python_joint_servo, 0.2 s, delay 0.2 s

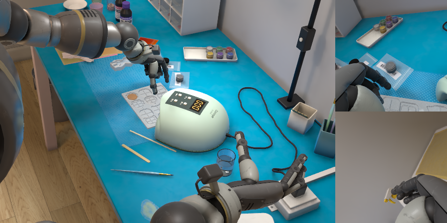R joints 2 20 -17 125 9 -23 114, 532 -77 340, 51 85 13, 85 -48 -24, 81, tips 13 -10 103, 18 89 104, 3 90 105, -11 90 102, -24 88 86. L joints 15 42 -6 64 41 -38 47, 534 507 32, 20 -35 -92, -64 -75 15, 46, tips 13 0 104, 13 -79 105, 5 -37 62, -9 -34 55, -18 -33 50. Torso joints 252. Camera 222 -511 824, 24 73 -64, 96 -27 6
right.servo_j([0.038, 0.354, -0.289, 2.188, 0.160, -0.405, 1.983])
right.gripper.move(0.081)
right.move_thumb(0.013, -0.010, 0.103)
right.move_index(0.018, 0.089, 0.104)
right.move_middle(0.003, 0.090, 0.105)
right.move_ring(-0.011, 0.090, 0.102)
right.move_little(-0.024, 0.088, 0.086)
left.servo_j([0.270, 0.731, -0.108, 1.113, 0.719, -0.655, 0.822])
left.gripper.move(0.046)
left.move_thumb(0.013, 0.000, 0.104)
left.move_index(0.013, -0.079, 0.105)
left.move_middle(0.005, -0.037, 0.062)
left.move_ring(-0.009, -0.034, 0.055)
left.move_little(-0.018, -0.033, 0.050)
torso.move(0.252)

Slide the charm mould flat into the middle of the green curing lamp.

left.servo_j([0.289, 0.714, -0.119, 1.060, 0.731, -0.624, 0.792])
left.move_thumb(0.012, 0.000, 0.104)
left.move_middle(0.005, -0.037, 0.063)
left.move_ring(-0.009, -0.033, 0.055)
